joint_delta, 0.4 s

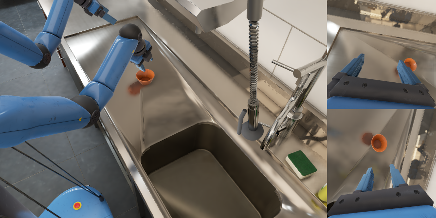R joints -37 38 71 1 -82 101, 612 188 456, 35 28 -89, 82 37 44, 47. L joints 41 26 96 26 -88 145, 593 529 511, 67 0 -74, -2 -100 -1, 94. Torso joints 830. Camera 250 -597 1155, 32 57 -76, 87 -50 0

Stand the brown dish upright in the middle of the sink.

R455545403492565392500 L500500501500500500500
